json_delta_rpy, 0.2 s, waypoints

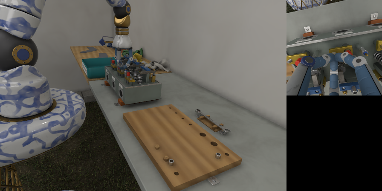R 440 218 126, 0 1 -100, 65 76 1, 0, tips 0 -7 144, 7 5 145, -8 4 145. Base. Camera 163 -577 354, 41 82 -41, 90 -43 4

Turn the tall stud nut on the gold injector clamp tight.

{"arm": {"position": {"x": 0.7, "y": -0.7, "z": -1.2}, "rotation": {"roll": 0.0, "pitch": 0.1, "yaw": -51.8}, "thumb": {"thumb_x": 0.0, "thumb_y": 5.7, "thumb_z": -2.9}, "index": {"index_x": -10.6, "index_y": -6.4, "index_z": -7.0}, "middle": {"middle_x": 9.6, "middle_y": -5.2, "middle_z": -5.7}}, "base": {"forward": 0.2, "left": 0.1, "turn_left": 0.0}}
